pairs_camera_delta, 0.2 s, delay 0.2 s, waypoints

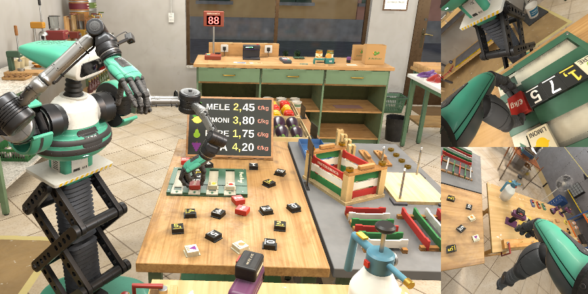R -246 -118 1209, -2 94 35, 82 22 -54, 96, tips 15 -12 123, 21 106 124, 4 106 125, -13 107 122, -28 104 102. L -103 144 1729, 8 90 44, 100 -6 -5, 39, tips 15 -20 124, 23 -74 125, 7 -74 125, -10 -43 56, -22 -42 50. Base. Camera 775, 2 -94 -35

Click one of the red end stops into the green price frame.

R: position x=+0 y=+0 z=+0 rotation rx=+0.0 ry=+0.1 rz=-0.1 | L: position x=-1 y=+2 z=+0 rotation rx=-4.4 ry=-1.6 rz=+4.0 grip=-15 thumb thumb_x=+2 thumb_y=-18 thumb_z=-4 index index_x=-1 index_y=+10 index_z=-2 middle middle_x=+0 middle_y=+9 middle_z=-2 ring ring_x=+0 ring_y=+0 ring_z=+0 little little_x=+0 little_y=+0 little_z=+0 | base forward=+0 left=+0 turn_left=+0.0
